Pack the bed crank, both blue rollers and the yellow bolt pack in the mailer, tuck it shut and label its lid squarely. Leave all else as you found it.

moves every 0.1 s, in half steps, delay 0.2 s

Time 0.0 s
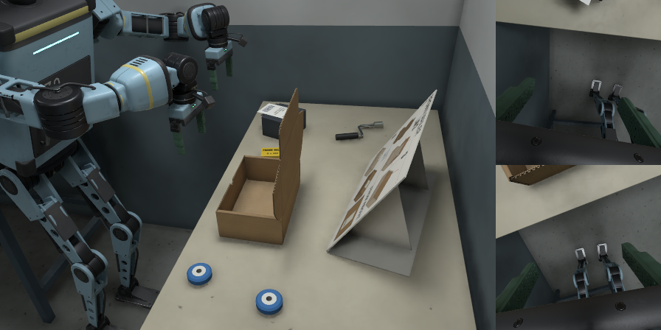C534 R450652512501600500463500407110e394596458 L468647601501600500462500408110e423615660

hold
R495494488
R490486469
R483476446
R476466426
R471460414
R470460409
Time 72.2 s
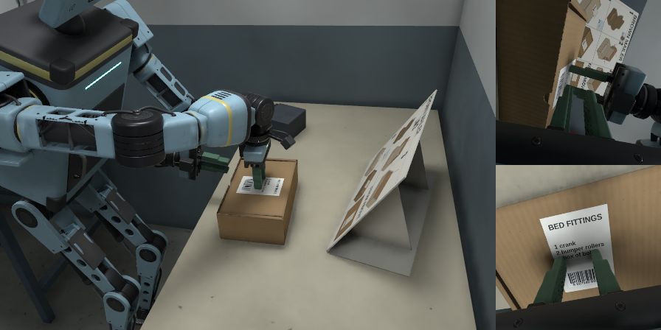C534 R495668484500600500478500402034e440600431 L475662494596517479517401496016e441667578

R468518507
R486520504
R496514500
R498502499
R498490499
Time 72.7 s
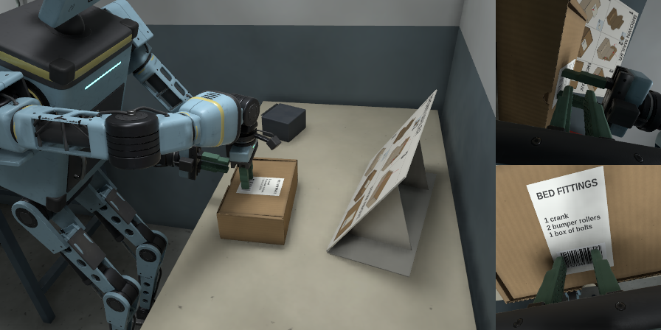C534 R487670485501600500478500402034e439599427 L475662493596517479517401496016e441667578

R500470500
R500452500
R500458500
R500478500
hold
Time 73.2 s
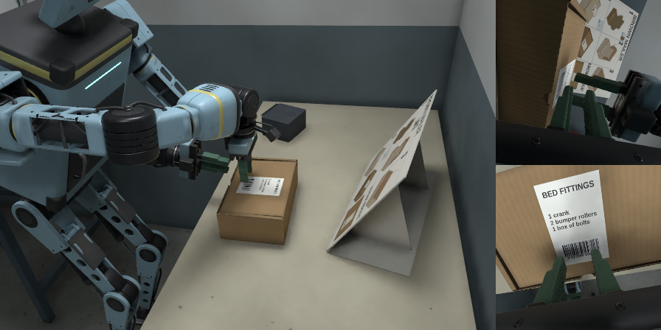C534 R487663485500600500478500402034e439596426 L475662494596517479517401496016e441667578

hold
R500480500500500500540 L504486516502500508540
R499458495500500500540 L512472535504500516540e496502523
R492448470500500500540 L521460551505500524540e480512530
R484454444500500500540 L530458561506500529540e468520523
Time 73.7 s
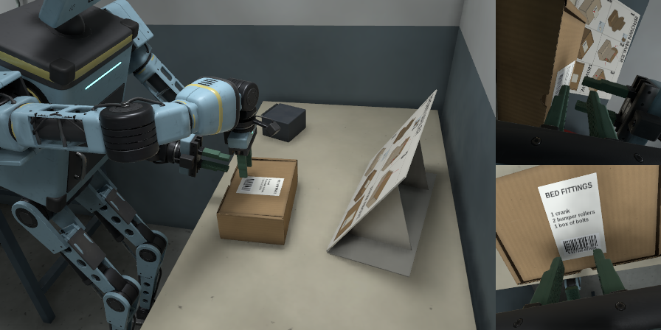C534 R487658485500600500478500402047e439594426 L476660496595521479521402495032e441667579

R479462424500500500540 L544460564507500532540e466520511
R476472417500500500527 L554470563507500532540e470518496
R478480425 L554480554506500526528e480512486
R481484433 L550486545506498522500e467518458
R481482436 L549488542507498520500e441528415
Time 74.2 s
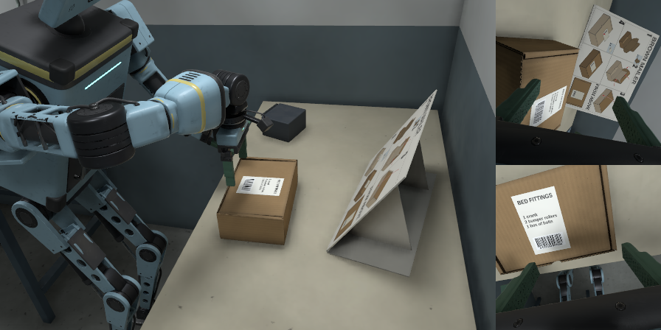C534 R482648468501600500478500402110e431587412 L487650512585548480547413490104e434671583

R478480430 L543492541505498519500e437522392
R477480424 L536496534504498516500e459506403
R481482433 L521498519504498509500e483498442
R487486451 L508500507
R493494475
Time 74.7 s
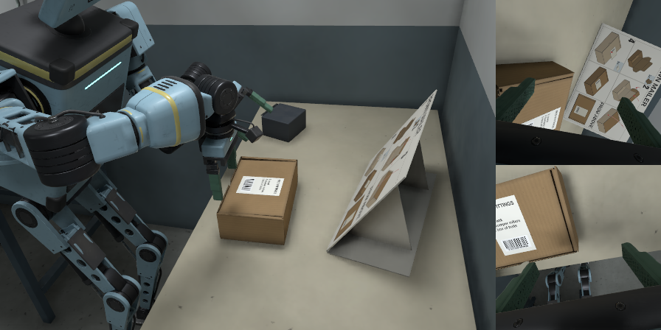C534 R476643449501600500478500402110e420585398 L498648521575564482562423486110e423675564

hold
R500500500
hold
hold
hold
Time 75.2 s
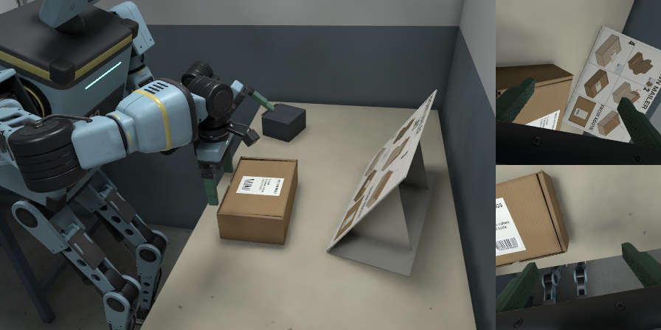C534 R475642445500600500478500402110e416584394 L498648522575564483563423486110e422675561

hold
hold
hold
hold
